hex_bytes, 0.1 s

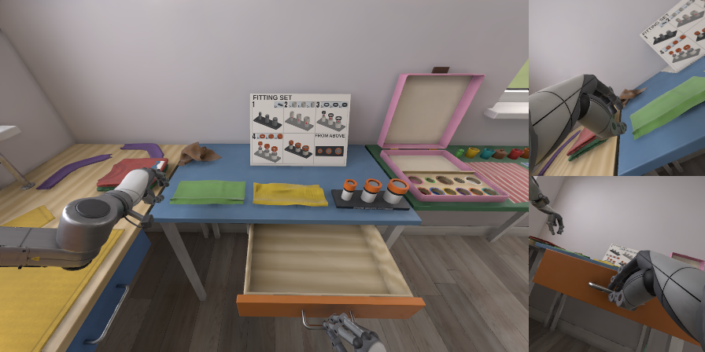R 158 567 138, -42 58 70, 0 -77 64, 3, tips 17 40 134, 27 59 135, 9 60 135, -11 47 60. L -312 400 439, 0 82 57, 0 57 -82, 26, tips 15 -30 134, 25 -71 135, 7 -72 135, -11 -44 72. Base. Head 0 38. Camera 1256, 0 62 79, 100 0 0

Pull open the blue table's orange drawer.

8187D77D4800800800FFF80080080080080080080380D801800800800800800800800800800C15800800800800800800800800800800800800800800800800800
